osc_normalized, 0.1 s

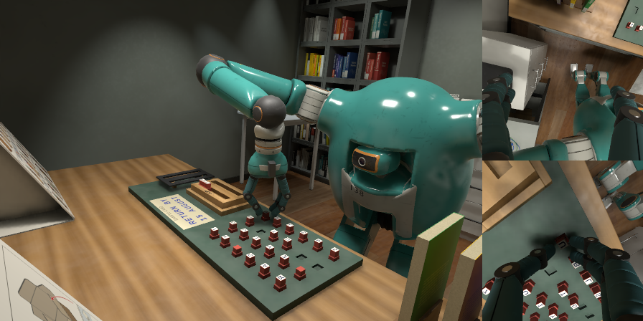R 414 -166 47, -6 0 -100, -74 67 5, 18, tips 0 -18 146, 12 17 147, -12 17 147. L 329 277 322, 0 -1 -100, -1 -100 1, 126, tips 0 75 145, 12 -74 147, -12 -74 147. Base. Camera 1002 219 376, -75 -60 -29, -63 77 4

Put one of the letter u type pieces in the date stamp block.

[-0.001, 0.001, -0.009, 0.000, 0.000, 0.000, 0.86, 0.000, 0.015, 0.000, 0.000, -0.016, 0.000, 0.000, -0.015, 0.000, 0.000, 0.000, 0.000, 0.000, 0.000, 0.000, -1.00, 0.000, 0.000, 0.000, 0.000, 0.000, 0.000, 0.000, 0.000, 0.000, 0.000, 0.000, 0.000]
